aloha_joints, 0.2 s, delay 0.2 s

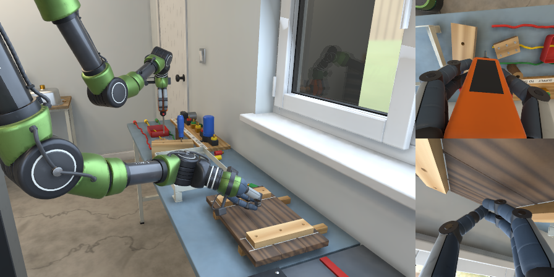R joints -39 7 69 -81 -56 -41, 602 33 81, 73 21 -66, -56 74 -38, 0, tips 0 -3 145, 12 5 146, -12 6 146. L joints 55 22 90 -23 -80 -146, 370 709 225, 0 -1 -100, -4 100 -1, 35, tips 0 27 144, 12 -26 146, -12 -26 146. Torso joints 702. Base. Camera 344 -666 511, 16 94 -31, 99 -17 0
[0.962, 0.392, 1.578, -0.402, -1.400, -2.546, 0.28, 0.000, 0.027, 0.144, 0.012, -0.026, 0.146, -0.012, -0.026, 0.146, -0.680, 0.130, 1.205, -1.413, -0.978, -0.715, 0.00, 0.000, -0.003, 0.145, 0.012, 0.005, 0.146, -0.012, 0.006, 0.146, 0.702, 0.000, 0.000, 0.000]

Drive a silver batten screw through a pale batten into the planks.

[1.003, 0.488, 1.313, -0.420, -1.235, -2.469, 0.16, 0.000, -0.009, 0.127, 0.012, 0.002, 0.136, -0.012, 0.002, 0.136, -0.678, 0.128, 1.208, -1.413, -0.977, -0.715, 0.00, 0.000, -0.002, 0.144, 0.012, 0.003, 0.146, -0.012, 0.004, 0.146, 0.702, 0.000, 0.000, 0.000]
